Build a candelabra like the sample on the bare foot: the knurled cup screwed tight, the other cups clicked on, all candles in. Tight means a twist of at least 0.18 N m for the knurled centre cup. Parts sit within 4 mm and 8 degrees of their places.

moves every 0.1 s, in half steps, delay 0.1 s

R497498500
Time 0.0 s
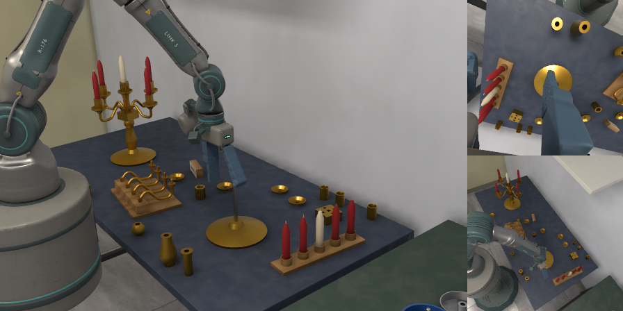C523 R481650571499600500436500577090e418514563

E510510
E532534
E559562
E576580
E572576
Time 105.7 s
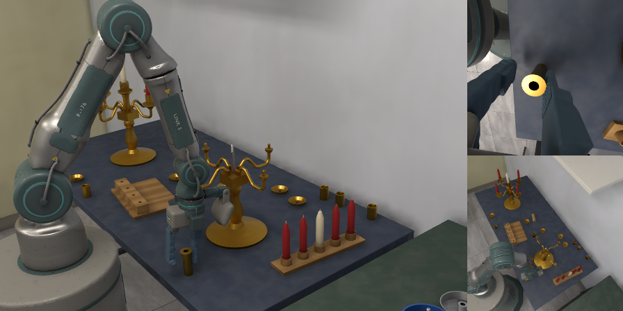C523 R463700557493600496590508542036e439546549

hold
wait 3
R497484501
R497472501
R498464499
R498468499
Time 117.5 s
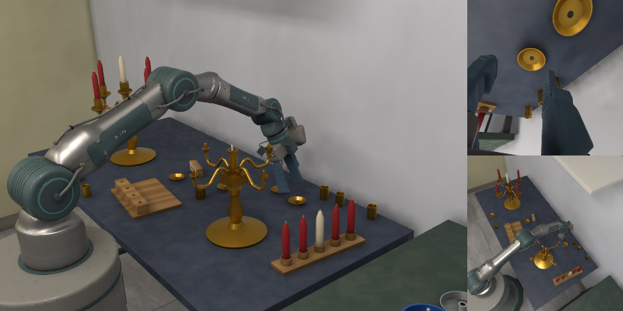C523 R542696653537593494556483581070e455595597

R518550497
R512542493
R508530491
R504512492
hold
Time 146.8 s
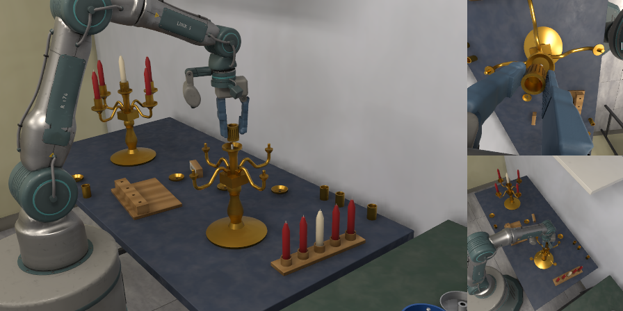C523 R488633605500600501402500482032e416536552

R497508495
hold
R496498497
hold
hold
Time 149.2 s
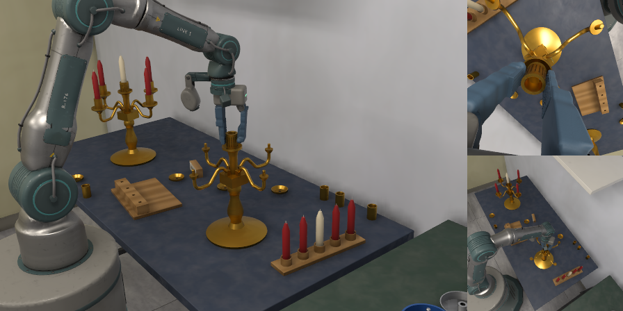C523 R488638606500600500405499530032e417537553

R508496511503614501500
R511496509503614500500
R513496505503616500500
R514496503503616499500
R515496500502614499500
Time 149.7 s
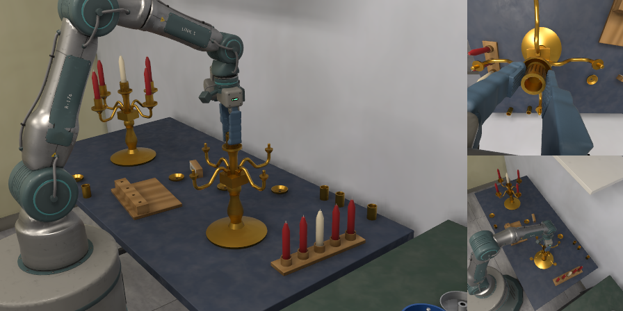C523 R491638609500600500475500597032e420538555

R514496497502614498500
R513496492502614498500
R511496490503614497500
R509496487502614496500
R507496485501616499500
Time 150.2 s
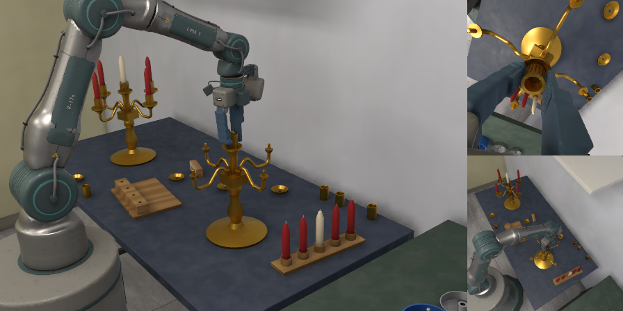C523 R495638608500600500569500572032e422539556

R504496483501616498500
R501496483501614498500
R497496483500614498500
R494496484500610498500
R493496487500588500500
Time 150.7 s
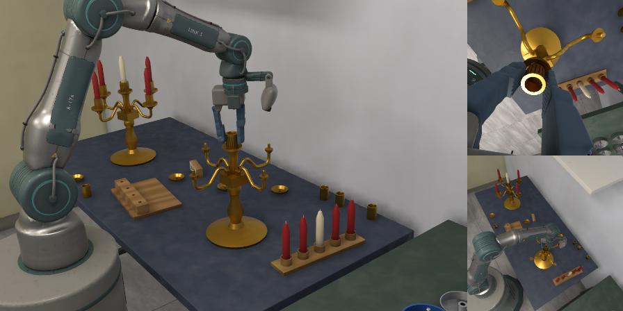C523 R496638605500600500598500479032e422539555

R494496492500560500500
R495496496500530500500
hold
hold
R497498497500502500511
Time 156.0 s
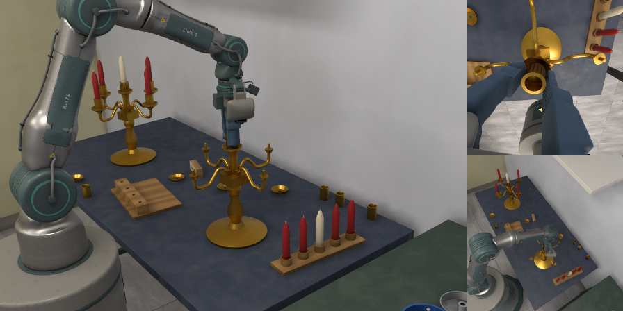C523 R493638601500600500521500402032e419537552

R484496503502614500500
R483496506502616500500
R486496509502618499500
R487496510503618501500
R490496512503618500500
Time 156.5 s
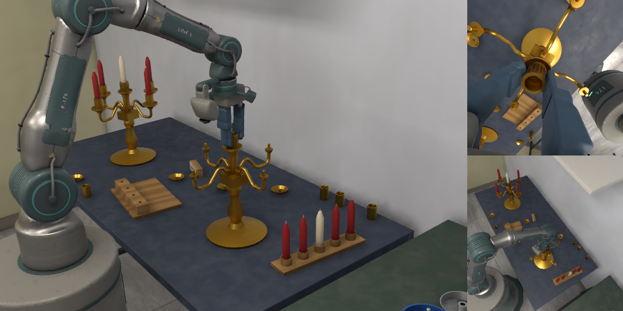C523 R489638602500600499431500428032e417536552

R493496514503616499500
R496496516503616499500
R499496516502618498500
R502496516502618498500
R505496513502618500500
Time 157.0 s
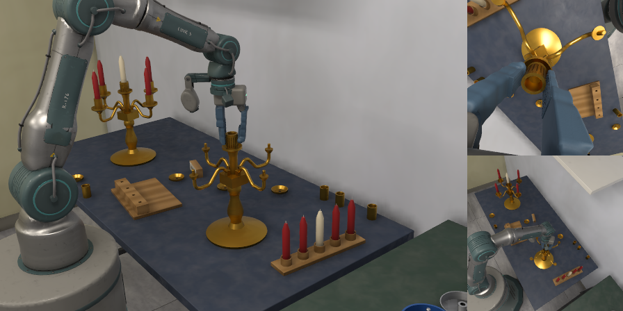C523 R488638606499600499403500523032e418537554

R508496512504616498500
R512496509503616498500
R513496506501618498500
R514496503501618498500
R515496500501618498500
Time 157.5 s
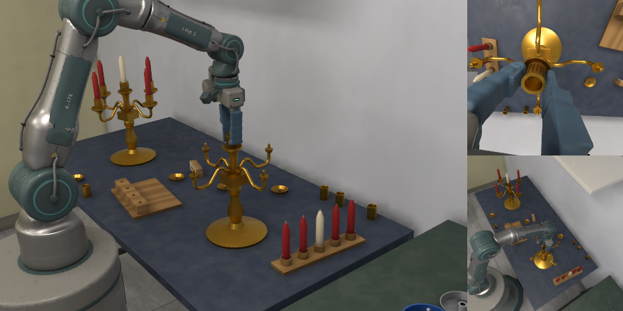C523 R490638609499600500460500592032e420538556

R515496495500616498500
R513496492500616498500
R511496490499618498500
R509496488499618498500
R506496486500618500500
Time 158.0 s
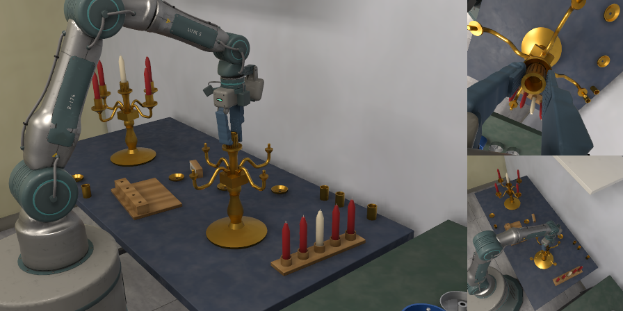C523 R495639608500600500567500574032e422539556

R503496482501616498500
R499496482501616498500
R496496483498616500500
R494496484500614500500
R493496487500590500500
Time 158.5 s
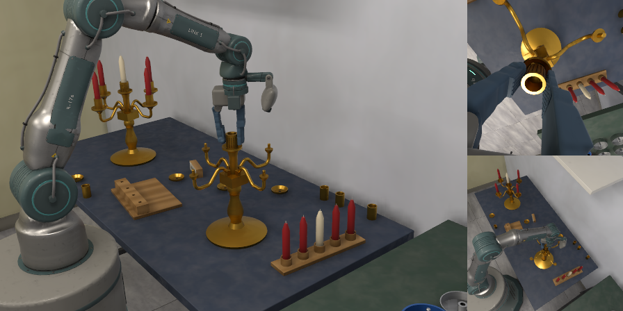C523 R496639604500600500598500480032e422539554

R493496490498560501500
R494496494498530501500
hold
R496496498500502500500
hold
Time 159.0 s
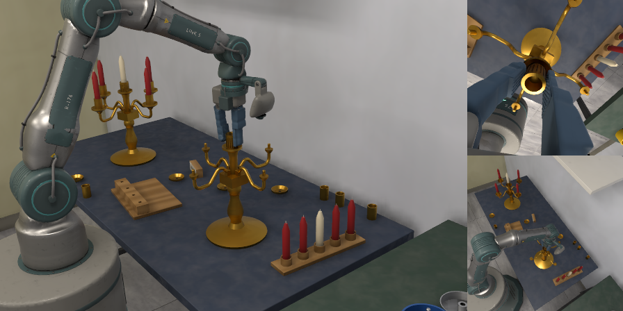C523 R495639603500600500577500436032e421538553

hold
R499496498500498500511
R500496497500496500500
R503496497500478500500
R507496502500456500500
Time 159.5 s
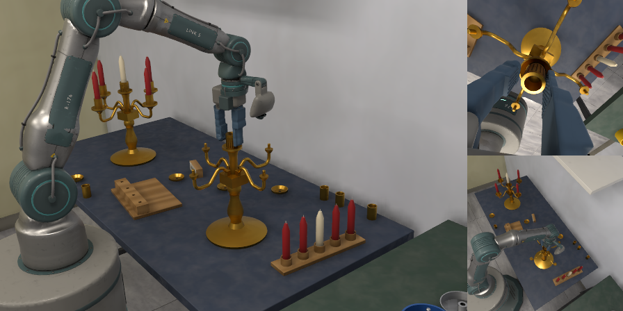C523 R495638602500600500578500438043e421538553

R507498510498424501500
R505498516498398501500
R501500519500384500500
R498498519500382498500
R492498518500384498500
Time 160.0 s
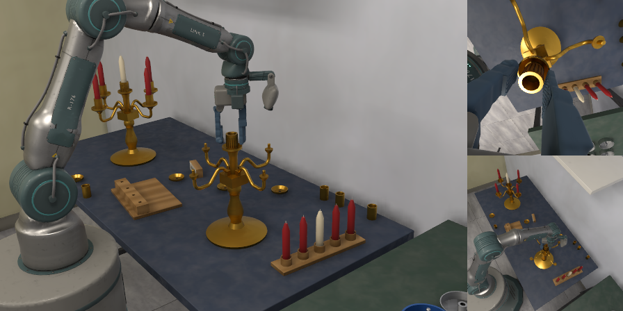C523 R497638606500600500599500512043e423540555

R488496518500384500500
R484498515500382500500
R483498513500382500500
R480498507500384500500
R480496505500384500500
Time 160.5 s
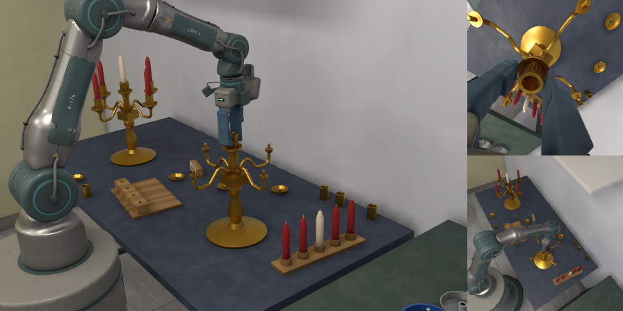C523 R494638610501600500540500591043e422539557

R479496498500382500500
R477498496498382500500
R479498492498384502500
R482498490499384502500
R486498485500382500500
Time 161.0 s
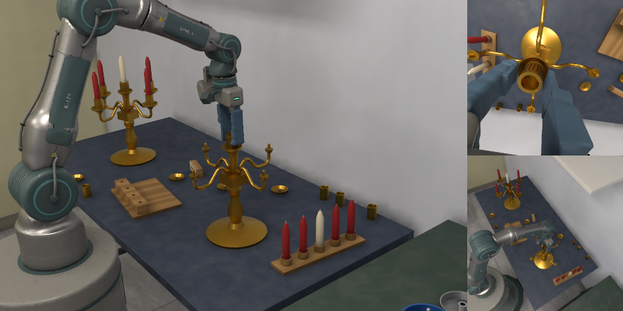C523 R489638609500600500442500581043e419538556

R488498481500382500500
R490498480498384501500
R495498478498384501500
R500496480500382500500
R502496478500382500500
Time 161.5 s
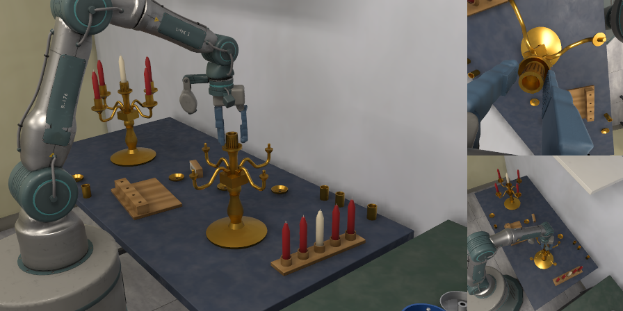C523 R487638605500600500400500491043e417536553

R506498481498382500500
R510498482498384499500
R515498486498384499500
R516498488499382499500
R517498494499382498500
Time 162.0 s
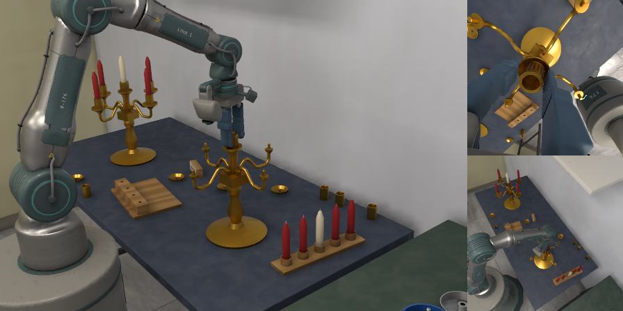C523 R490638601500600500457500410043e417536551

R516498499500388500500
R512498503500410500500
R506498506500438500460
R501498506500470498460
R499496504501490498460
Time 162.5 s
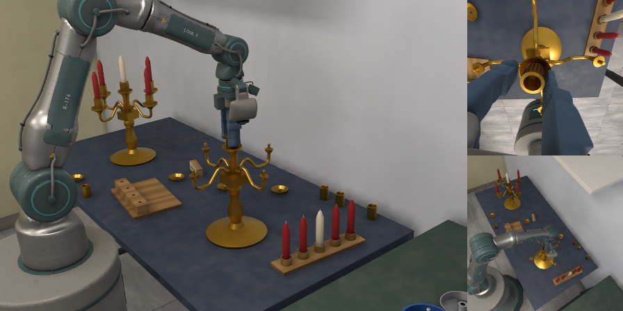C523 R493638601499600500534500406040e420537552

R498496499500500500468
R498496499500500500500
hold
hold
R496496499500522500500
R493496497500546500500
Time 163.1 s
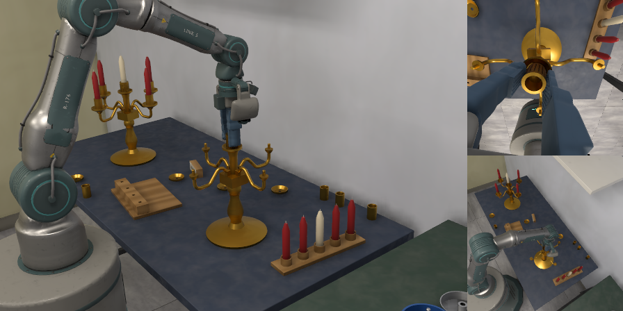C523 R493638601500600500535500406032e420538553

R488496498500578500500
R484496499500602500500
R484496503500614500500
R484496504500616500500
R486496507502618499500
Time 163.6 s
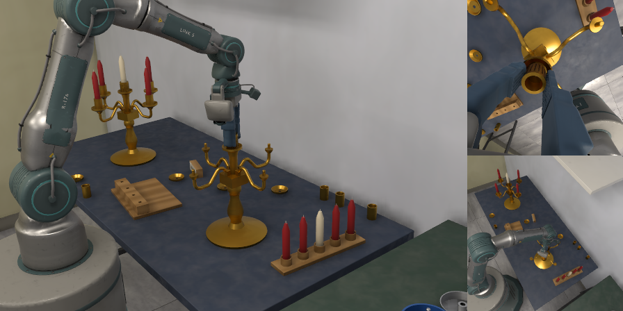C523 R490638601500600500466500406032e418537552

R487496510502618499500
R490496512501618499500
R493496514503618499500
R496496514503618499500
R499496514502616498500
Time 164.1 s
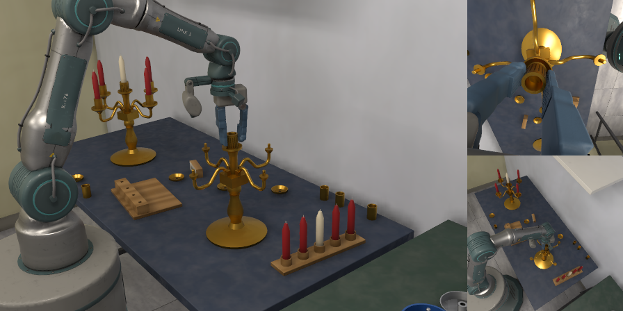C523 R488639604500600499402499482032e417537553

R502496514502616498500
R505496513502618498500
R509496511503618497500
R510496507503618498500
R512496505501616498500
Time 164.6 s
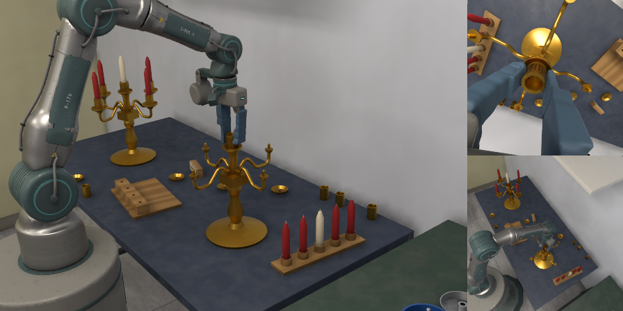C523 R489639608499600499427500568032e419538555

R512496502501618498500
R513496498501618498500
R513496495500618498500
R511496493500616500500
R511496490502616499500
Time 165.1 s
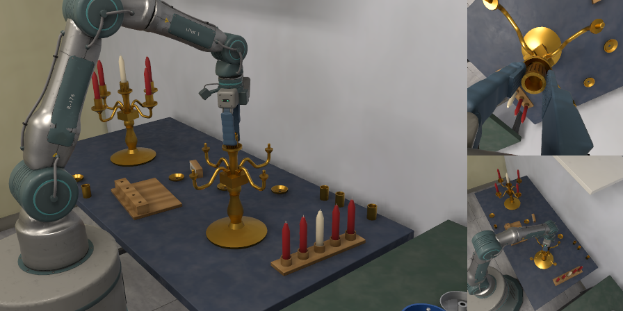C523 R493639609500600500532500595031e421539556

R509496488502618499500
R506496486500618500500
R502498484500618500500
R501498483500618500500
R497498483500618500500
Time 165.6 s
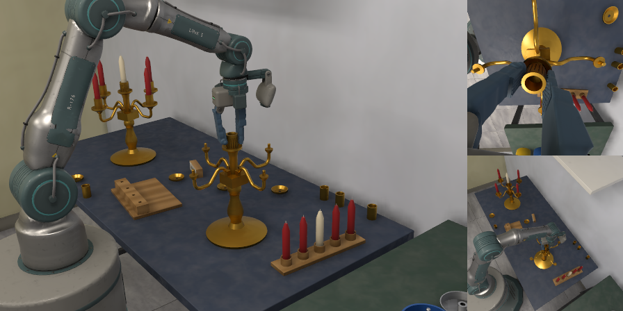C523 R496639606500600500595500531031e423539555

R494498484500612500500
R493498487500588500500
R494496492500560500500
R495496496500532500500
hold
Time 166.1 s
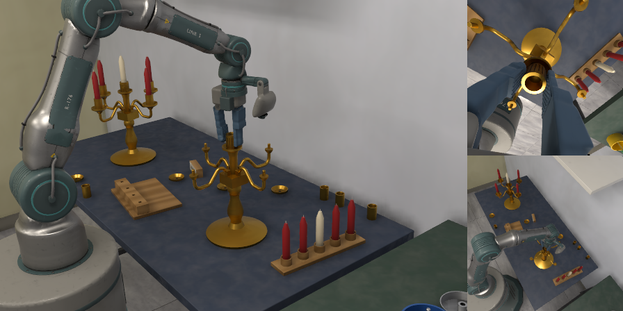C523 R495639603500600500580500440031e421538554

hold
hold
R499496498500500500511
R500496497500496500500
R504496499500480500500
R508496501500456500500
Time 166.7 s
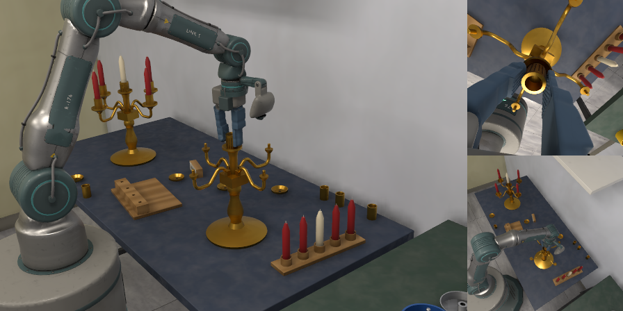C523 R495639603500600500578500438031e421538553

R510496507499424498500
R510496513499398498500
R505498517498384501500
R497498517498382500500
R492498518500382500500
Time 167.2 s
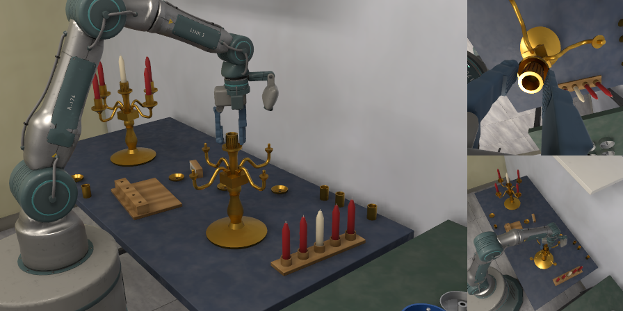C523 R497639606500600499599500511043e423539555

R488498516500382500500
R484498515500382500500
R483498513500382500500
R480498507500384500500
R480498505500384500500
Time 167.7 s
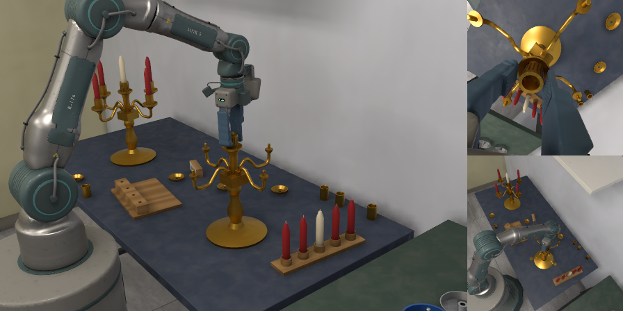C523 R494639610500600500540500592043e422540557

R477496501500382500500
R477496496500382500500
R479498492500384500500
R483498488499384502500
R486498485497382501500
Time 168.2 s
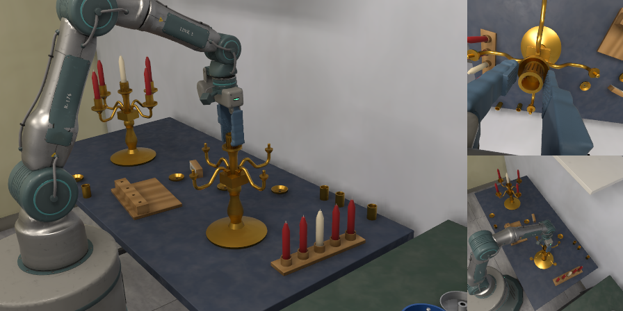C523 R489639609501600501442500581043e419538555

R488496481499382501500
R490498480500384500500
R495498478500384500500
R500498480498382500500
R502498480498382500500
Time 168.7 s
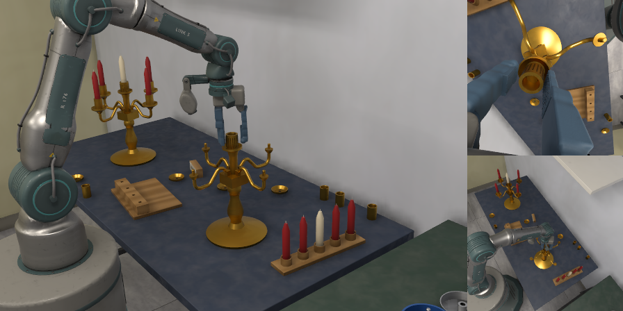C523 R487639605500600501400500501043e416536553

R506498481498384500500
R510498482500384500500
R513498485500382500500
R516498488499382499500
R516496492499382498500
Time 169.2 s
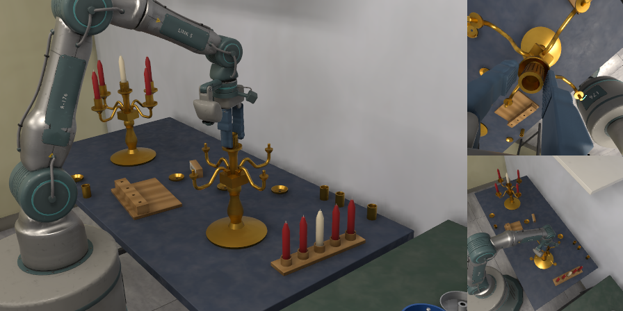C523 R490639601499600500458500409043e417536551

R516496499499388498500
R513498504500410500500
R508498507500440500460
R501498506500470500460
R499498502501490498460
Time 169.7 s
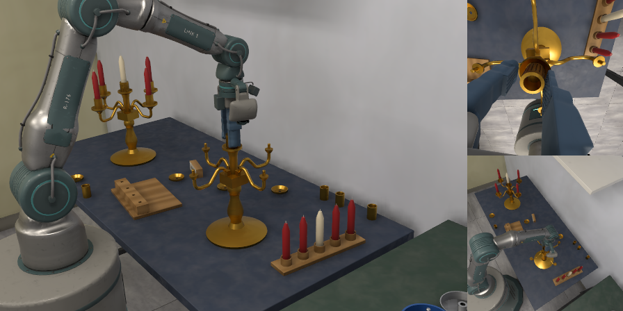C523 R493639601499600500533500406043e420538552

R498498499
hold
hold
R498496499500500500467
hold
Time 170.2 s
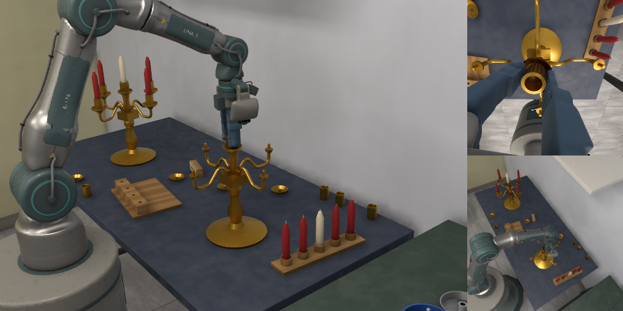C523 R493639601500600500535500406032e420537552

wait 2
R494496498500520500500
R493496497500546500500
R488498498500578500500
R484498499500600500500
R482498503500614500500
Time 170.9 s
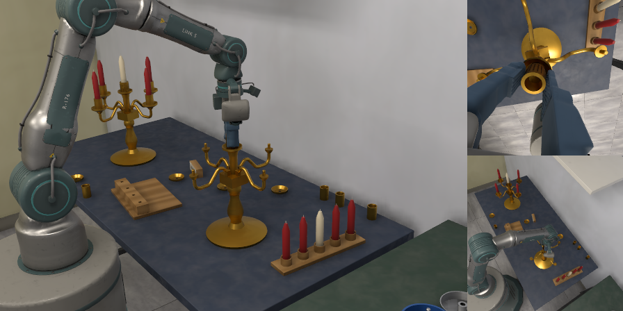C523 R492639601500600500506500400032e419537552

R483498506500618500500
R486498509502618499500
R487498510503616501500
R490498512503616500500
R493498514503618499500
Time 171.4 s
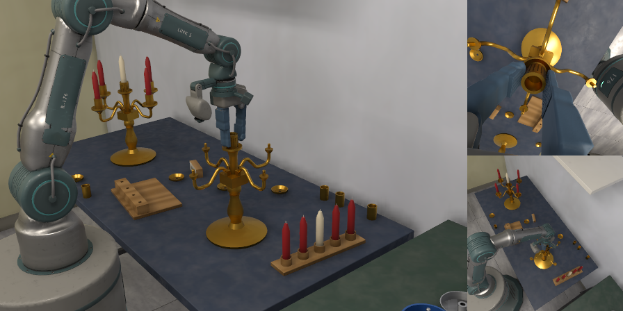C523 R489639603500600499418500443032e417537552

R496498514503618499500
R499498514502618498500
R504498514502618498500
R507498513502618500500
R510498511502616499500
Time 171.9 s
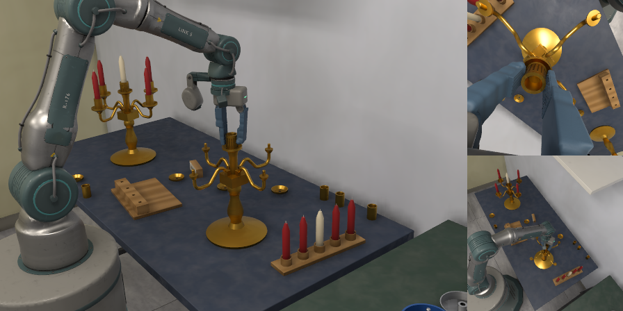C523 R488639607499600499410500543032e418537554

R512498509502616499500
R513498506501618498500
R515498502501618498500
R515498498501618498500
R514498495500616498500
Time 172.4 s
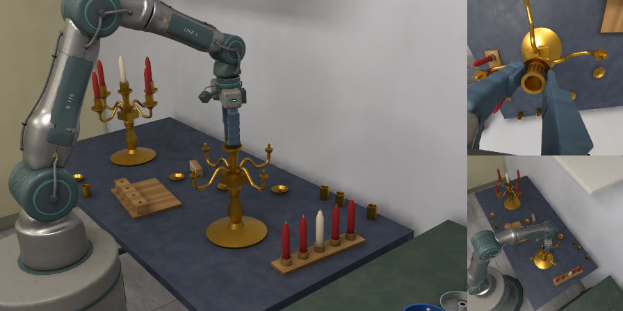C523 R492639609499600500491500600032e421539556

R513498492502616498500
R511498488501616497500
R508498486501618497500
R507498483500618497500
R503498482501618498500
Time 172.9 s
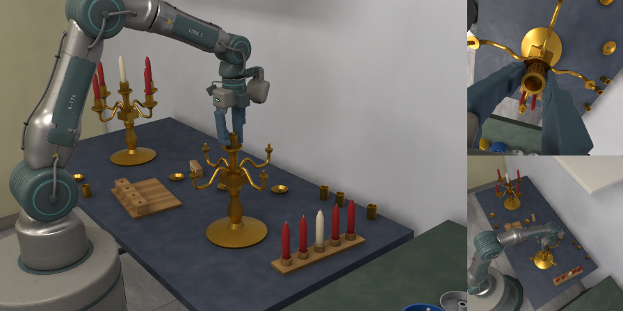C523 R495639607499600500581501558032e423540556

R499498482501616498500
R495498483500616498500
R494498484500612500500
R493498487500590500500
R494498492500562500500
